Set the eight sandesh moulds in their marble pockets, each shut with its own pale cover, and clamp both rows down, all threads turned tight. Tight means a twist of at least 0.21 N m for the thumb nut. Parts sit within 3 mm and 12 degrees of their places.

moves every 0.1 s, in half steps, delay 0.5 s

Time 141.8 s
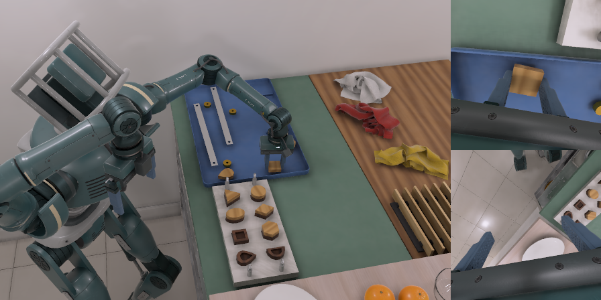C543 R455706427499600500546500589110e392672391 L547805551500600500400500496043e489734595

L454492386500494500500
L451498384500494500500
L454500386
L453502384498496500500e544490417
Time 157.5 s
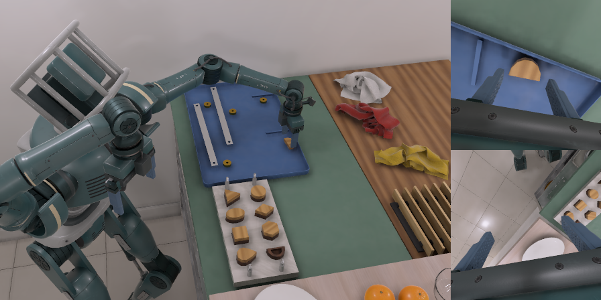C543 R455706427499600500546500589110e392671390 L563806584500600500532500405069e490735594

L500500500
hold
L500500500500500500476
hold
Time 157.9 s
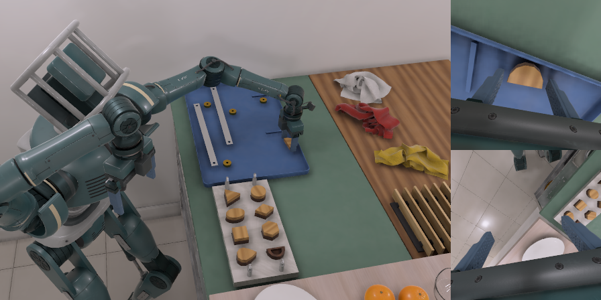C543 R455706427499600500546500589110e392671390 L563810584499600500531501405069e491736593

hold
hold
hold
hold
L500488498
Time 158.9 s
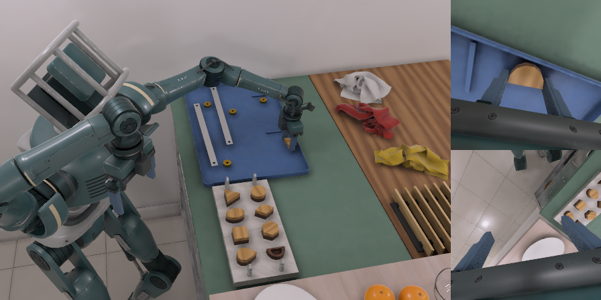C543 R455706427499600500546500589110e392671390 L563810584499600501531501405055e491736593

L480476385500546500500
Re500502500 L480488383500548500500e526490473
L482496383500548500500e531492466
L482498383500548500500e533492459
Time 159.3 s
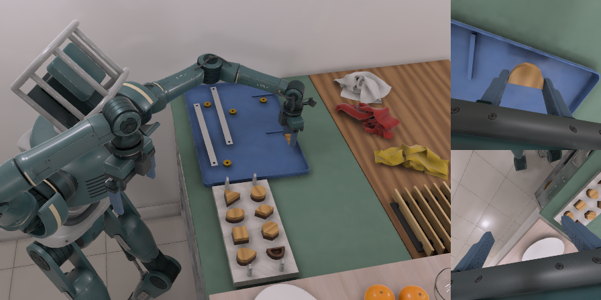C543 R455706427499600500546500589110e392671390 L562798576500600500524500403055e490733595

L480502383499548502500
L479500381498548500500
L480502383500548500500
L482500383500548500500
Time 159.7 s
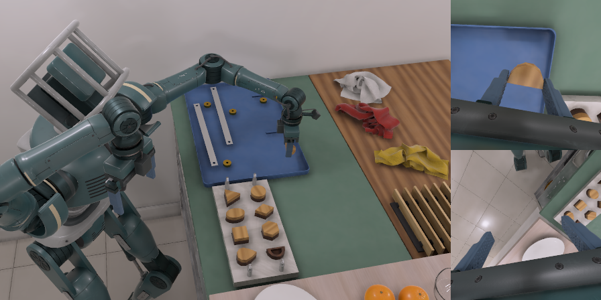C543 R455706427499600500546500589110e392672390 L558793551501600501490501401055e495731589

L482500383500548500500
L479500381498548499500
L480500383498546499500e529494417
L479498381498548500500
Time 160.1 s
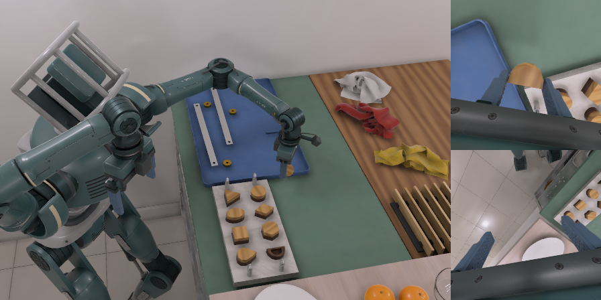C543 R455706427499600500546500589110e392672390 L553793523500600501451501413055e503731578

L481498381500548500500
L480502383500548500500
L481508389498546499500
L484512399498540499500
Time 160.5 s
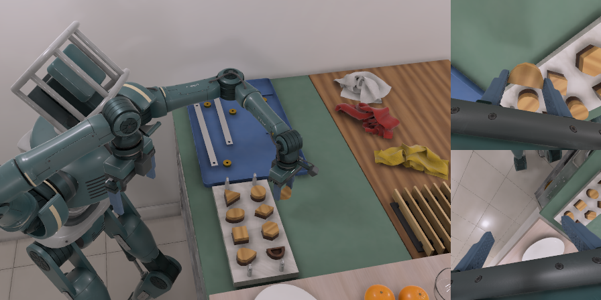C543 R455706427499600500546500589110e392672390 L549793500501600500426501432055e510730561

L487518423500530498500
L492524450500516500500
L496520476498506500500
L498510492
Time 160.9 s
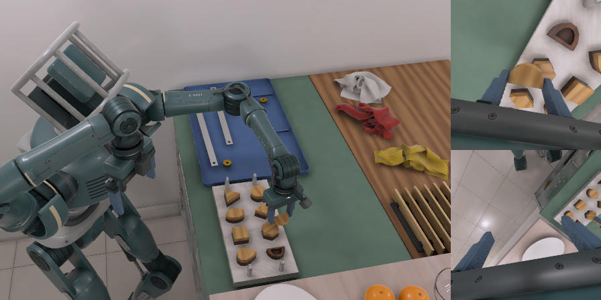C543 R455706427499600500546500589110e392672391 L545793475500600500407500463055e513731540

hold
hold
hold
L500502502500502500500
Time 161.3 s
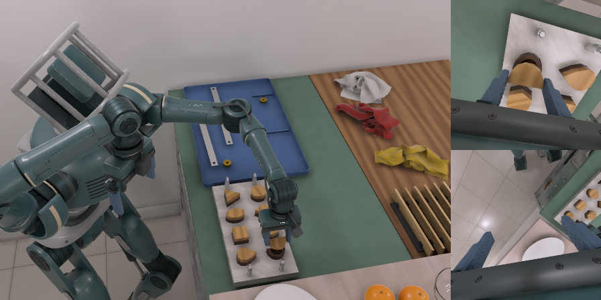C543 R455706427499600500546500589110e392672391 L543798460500600500402500481055e513734528

L501506504500504500500
L501510504
L500510502
L502510500
L502510500
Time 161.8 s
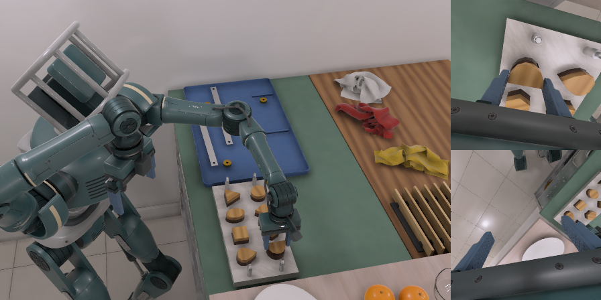C543 R455706427499600500546500589110e392672391 L543798460501600499402500481055e513734528

L500512500
L500512500
L500510500
hold
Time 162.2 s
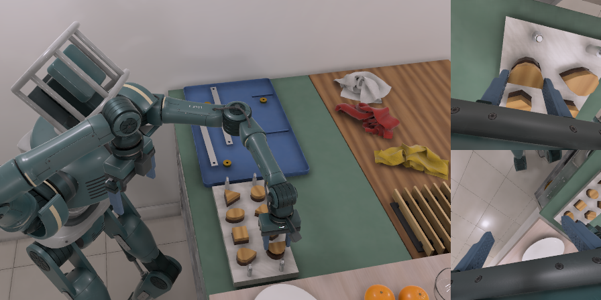C543 R455706427499600500546500589110e392672391 L543800460500600499401500483055e513735529

hold
L500502500500500500510
L500502500500500500509
hold
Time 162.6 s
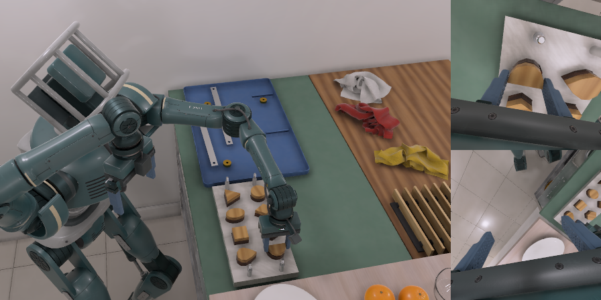C543 R455706427499600500546500589110e392672391 L543803460501600499401500483055e513736528

hold
L499488504
L497466511
L490450533
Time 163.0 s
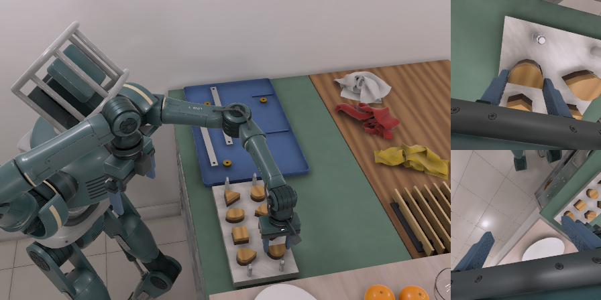C543 R455706427499600500546500589110e392672391 L543803460501600499401500483064e513736528

L480448569
L472458595
L467474609e489478616
L464488616502498501500
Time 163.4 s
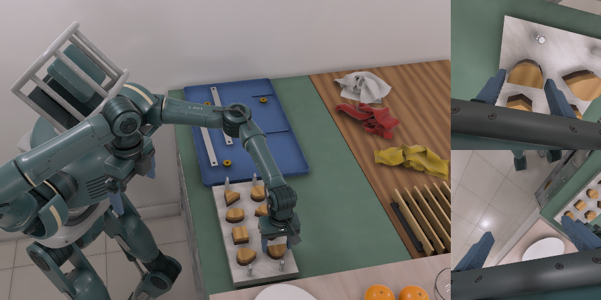C543 R455706427499600500546500589110e392672391 L543801461501600499401500483064e513735530

L463496618
L464498616
L462500616500498502500
L460502617
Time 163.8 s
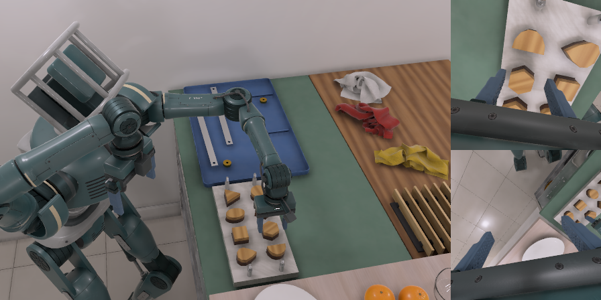C543 R455706427499600500546500589110e392672391 L538791476501600499401501483064e513729551

L460502617
L462502616502498500500
L460502617
L457500613500498502500
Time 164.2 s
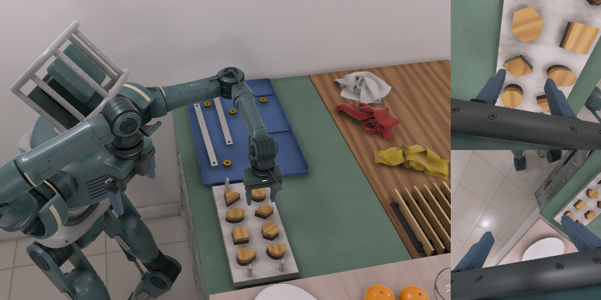C543 R455706427499600500546500589110e392672390 L530790501501600499402501482064e504729575

L458500615500498502500
L457500613
L457502611502498501500e383520553
L455502612
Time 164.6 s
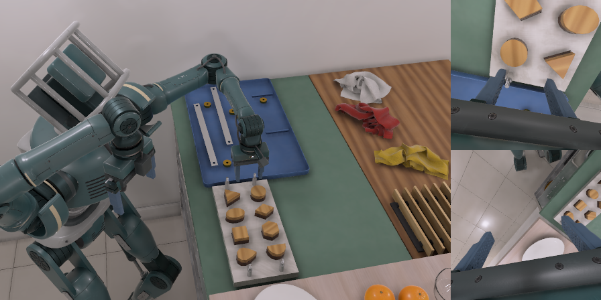C543 R455706427499600500546500589110e392672390 L522790526501600500402501480064e487732597

L455502610500498502500
L449502611
L443502606e375514510
L439508603502498500500e380518496
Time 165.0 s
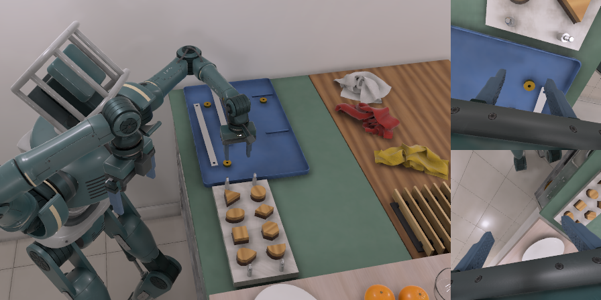C543 R455706427499600500546500589110e392672390 L512790551501600500402501479064e463735612

L435516596e384512487
L436532585500498500500e399502481
L447546569e421504480
L462552546502498501500e451506485
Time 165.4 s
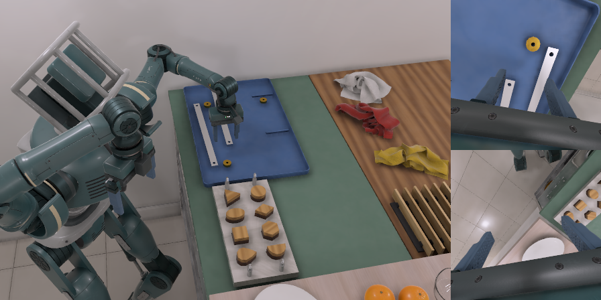C543 R455706427499600500546500589110e392672390 L501790575500600500402500478064e436739616

L479548526e475508492
L492534510
L500514502500500500500
hold
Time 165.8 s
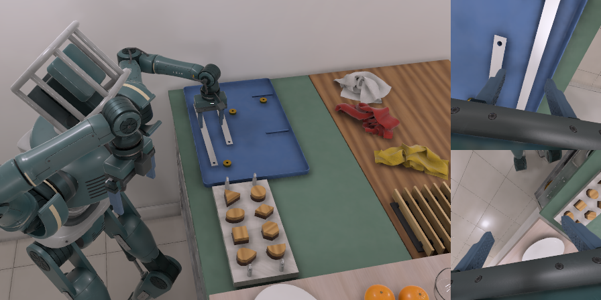C543 R455706427499600500546500589110e392672390 L488795594501600500403501477064e414741613

hold
L502510500500502500473
L504522501498504500500
L504528501
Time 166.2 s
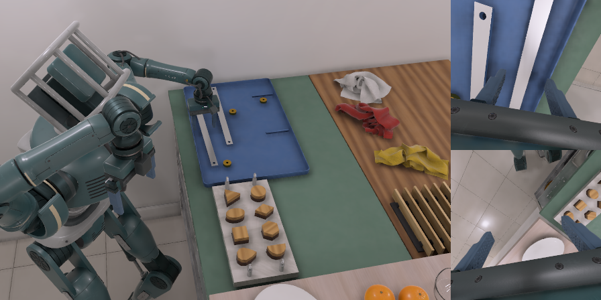C543 R455706427499600500546500589110e392672390 L484804599500600501403500476064e410742612

L502530500e511492503
L500524500e507484504
L500516500e507482504
L500508500
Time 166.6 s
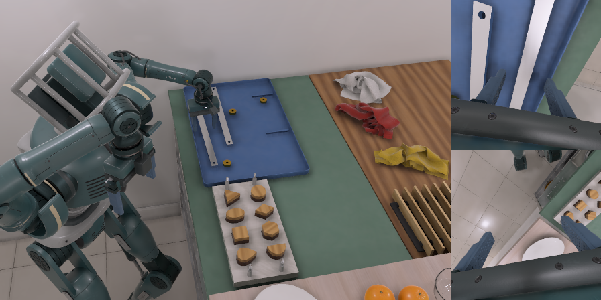C543 R455706427499600500546500589110e392672390 L484806599500600500403500477054e411742612

hold
hold
L500500500500500500477
hold
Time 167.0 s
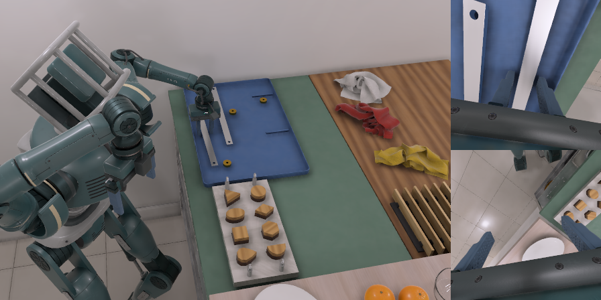C543 R455706427499600500546500589110e392672390 L484811599500600500402500478037e413740613

hold
L500500500
L500496500
L501476498
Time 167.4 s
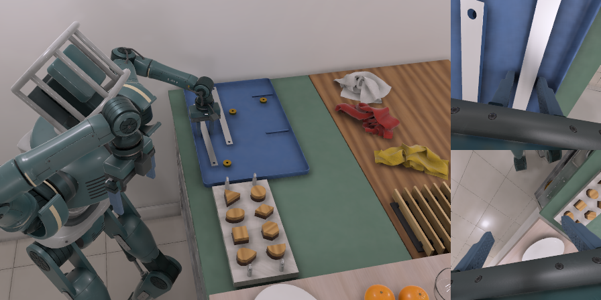C543 R455706427499600500546500589110e392672391 L485812599500600500402500478033e413739613

L504450493
L517426477e509492504
L531412459e537492509
L550422436500502500500e570496516
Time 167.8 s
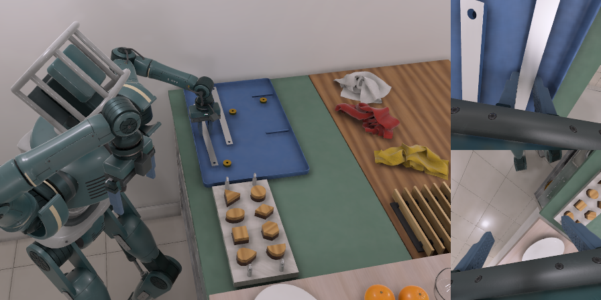C543 R455706427499600500546500589110e392672391 L485812599500600500402500478024e413739613

L560444417e593496519
L564466406500502500500e612496512
L560484399e618494504
L557492394502502500500e622494495
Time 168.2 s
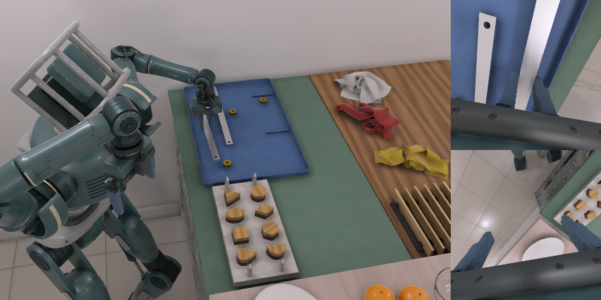C543 R455706427499600500546500589110e392672390 L488797595500600500403500477024e416737614

L552498391
L551498389500502498500
L547498390
L547498390
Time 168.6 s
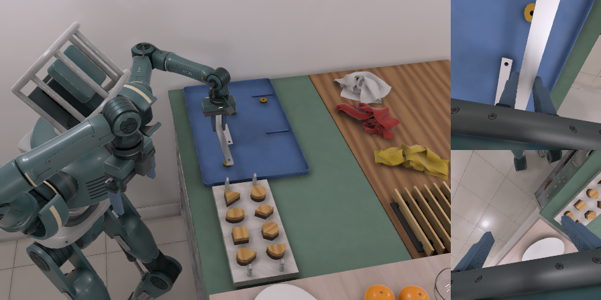C543 R455706427499600500546500589110e392672391 L501789575500600500402500479024e439736616

L547498390500502500500
L547498388
L544498386e595490417
L543498387500502498500e587486411
